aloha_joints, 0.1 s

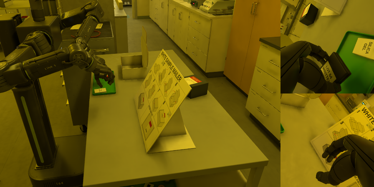R joints 108 110 -97 122 99 -60 -14, 381 -421 156, 8 3 -100, 90 42 9, 28, tips 12 19 104, 20 60 105, 5 59 105, -8 34 56, -18 33 50. L joints 111 -12 -109 113 66 -80 106, 353 -134 80, 7 19 -98, -94 35 0, 49, tips 13 -9 105, 20 -70 105, 5 -70 105, -8 -34 48, -18 -34 44. Torso joints 694. Base. Camera 404 -1365 621, 12 86 -49, 99 -15 -2
[1.941, -0.202, -1.904, 1.972, 1.153, -1.405, 1.853, 0.61, 0.013, -0.009, 0.105, 0.020, -0.070, 0.105, 0.005, -0.070, 0.105, -0.008, -0.034, 0.048, -0.018, -0.034, 0.044, 1.879, 1.920, -1.690, 2.131, 1.730, -1.052, -0.244, 0.35, 0.012, 0.019, 0.104, 0.020, 0.060, 0.105, 0.005, 0.059, 0.105, -0.008, 0.034, 0.056, -0.018, 0.033, 0.050, 0.694, 0.000, 0.000, 0.000]

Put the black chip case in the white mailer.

[1.976, -0.039, -1.857, 2.040, 1.133, -1.336, 1.638, 0.42, 0.014, -0.031, 0.101, 0.019, -0.059, 0.104, 0.005, -0.059, 0.103, -0.008, -0.035, 0.047, -0.018, -0.034, 0.043, 1.878, 1.917, -1.691, 2.132, 1.727, -1.051, -0.240, 0.36, 0.012, 0.019, 0.104, 0.020, 0.060, 0.105, 0.005, 0.059, 0.105, -0.008, 0.034, 0.055, -0.018, 0.033, 0.049, 0.694, 0.000, 0.000, 0.000]
